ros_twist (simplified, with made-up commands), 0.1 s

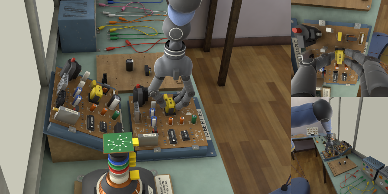R 671 50 838, 0 0 -100, -96 -28 0, 25, tips 0 -23 176, 15 24 178, -15 24 178. Base. Camera 623 946 1591, 11 -76 -64, -99 -16 3

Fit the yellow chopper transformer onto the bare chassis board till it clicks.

twist: {linear: {x: 0.000, y: 0.000, z: 0.000}, angular: {x: 0.00, y: 0.00, z: 0.00}}
gripper: {position: 0.010}
thumb: {thumb_x: 0.000, thumb_y: 0.059, thumb_z: -0.030}
index: {index_x: 0.000, index_y: -0.054, index_z: -0.022}
middle: {middle_x: 0.000, middle_y: -0.055, middle_z: -0.027}
cmd_vel: {linear: {x: 0.000, y: 0.000}, angular: {z: 0.00}}
